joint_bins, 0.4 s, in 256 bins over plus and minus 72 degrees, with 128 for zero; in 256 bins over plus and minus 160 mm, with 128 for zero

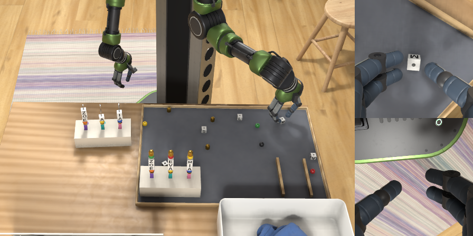R joints -20 -12 37 14 -64 10, 73 -199 505, 0 -1 -100, 100 0 0, 27, tips 0 -23 145, 12 22 147, -12 22 147. L joints 73 -3 104 -39 -92 -106, 121 599 860, -1 0 -100, -88 47 0, 24, tips 0 21 145, 12 -20 146, -12 -20 147. Torso joints 684. Base. Camera 1283 1043 2102, -54 -42 -73, -63 78 2

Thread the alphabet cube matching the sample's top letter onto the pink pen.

128 128 128 128 128 128 55 128 128 128 128 128 128 128 128 128 128 128 126 128 130 130 48 128 128 128 128 128 128 128 128 128 128 128 128 128
